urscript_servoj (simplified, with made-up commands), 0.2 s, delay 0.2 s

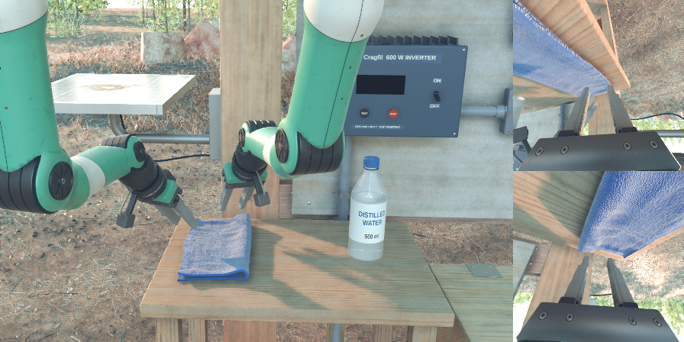R joints -17 15 72 3 -47 -3, 475 -44 59, 60 23 -76, -33 94 2, 33. L joints -16 -5 96 12 -49 -17, 375 52 60, 59 -34 -73, 48 88 -1, 33. Torso joints 323. Base. Camera -689 -80 491, 96 -1 -29, -1 -100 1
right: servoj([-0.2991, 0.2591, 1.2640, 0.0516, -0.8237, -0.0502])
right: rq_move(149)
left: servoj([-0.2769, -0.0938, 1.6771, 0.2148, -0.8605, -0.3005])
left: rq_move(149)
set_torso([0.323])
set_base([0.000, 0.000, 0.0000])

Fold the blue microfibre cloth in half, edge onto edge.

right: servoj([-0.5468, 0.4857, 0.8820, -0.3477, -0.8255, 0.7098])
left: servoj([-0.7222, -0.3451, 1.8603, -0.3567, -0.8730, 0.4933])
